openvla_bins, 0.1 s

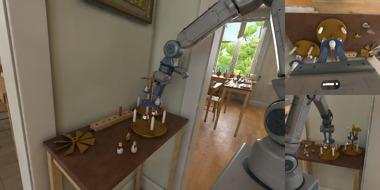R 69 6 681, -28 88 37, -52 19 -83, 34. Base. Camera 369, 9 -96 -27

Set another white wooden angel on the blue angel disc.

129 117 125 128 130 129 78 128 128 128
